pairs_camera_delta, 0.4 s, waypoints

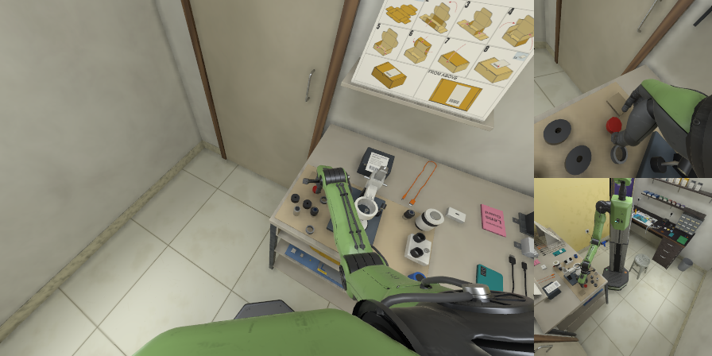R 211 29 885, 0 57 82, 18 -81 56, 30, tips 15 16 124, 15 77 125, 6 43 74, -10 40 66. Base. Camera 801, 0 -58 -82

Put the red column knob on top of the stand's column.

position x=-1 y=+17 z=+24 rotation rx=-0.6 ry=-0.4 rz=-0.4 grip=+1 thumb thumb_x=+0 thumb_y=+0 thumb_z=+0 index index_x=+0 index_y=+0 index_z=+0 middle middle_x=+0 middle_y=+0 middle_z=+0 ring ring_x=+0 ring_y=+0 ring_z=+0 | base forward=+0 left=+0 turn_left=+0.0
